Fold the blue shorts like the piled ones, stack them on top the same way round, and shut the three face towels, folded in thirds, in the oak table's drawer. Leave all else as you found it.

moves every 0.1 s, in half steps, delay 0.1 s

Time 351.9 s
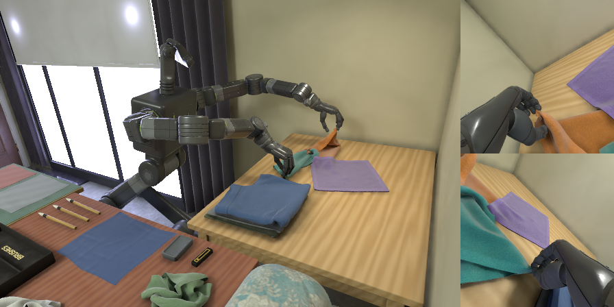C523 R544646536508600497595491469000t516547621i521558627m503554625r487549622l472550609e464580487 L609628603521598496404521519032t515477625i521430625m505430625r488429621l472427609e522584669

R521500537 Lm499500500 B497486495
R519498538499498498500 B497486495
R517498532499498498500 Li500499500 B497488495
R514496525 B497490496
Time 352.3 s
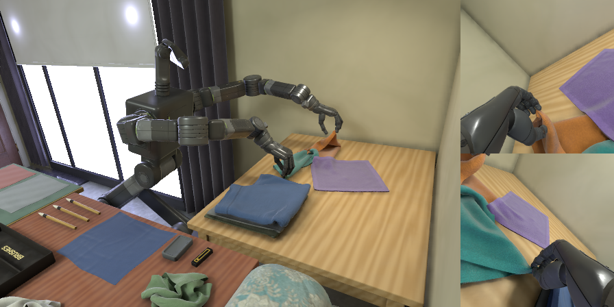C523 R544647536508600497594491468000t516547621i521558627m503554625r487549622l472550609e463581488 L605628595521598496404521521032t515477625i521430625m504430625r488429621l472427609e520584662

R509496518 B498492497
R506498515 Li501500500 B499494498
Lm501500500
R500498500
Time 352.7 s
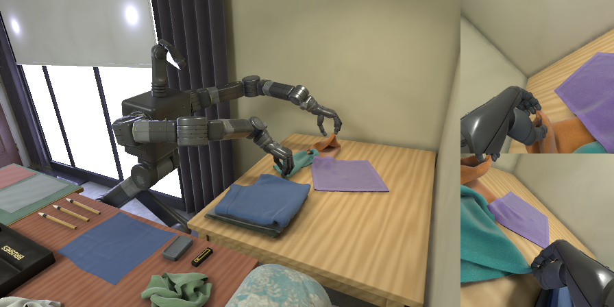C523 R543646536509600497594491468000t516547621i521558627m503554625r487549622l472550609e463581488 L603628590521598496405521522032t515477625i521430625m503430625r488429621l472427609e518584659

hold
Li499500500
hold
hold
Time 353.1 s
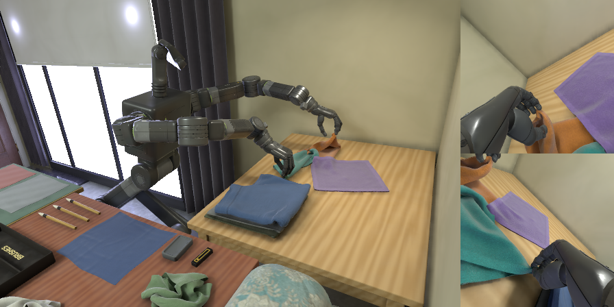C523 R544647536509600497594491468000t516547621i521558627m503554625r487549622l472550609e463582488 L603628590521598495405521522032t515477625i522430625m504430625r488429621l472427609e518584658

hold
Lm499500500
hold
L492500497
L484502491499502503500m500499500
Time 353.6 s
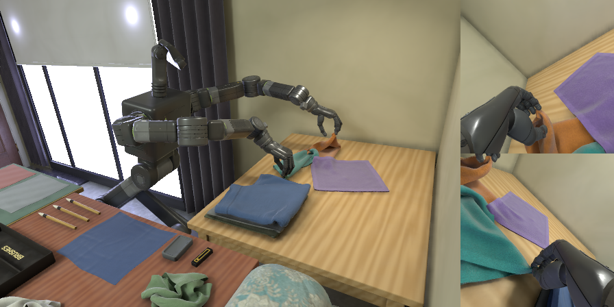C523 R544647536509600497594491468000t516547621i521558627m503554625r487549622l472550609e463581488 L603628590521598495405521522032t515477625i521430625m503430625r488429621l472427609e518584658

L473508485500504506500e502518499
L462510478500506511500e504530499
L449512475501506513500e500538504
L441508476501508513500m501500500e498540507
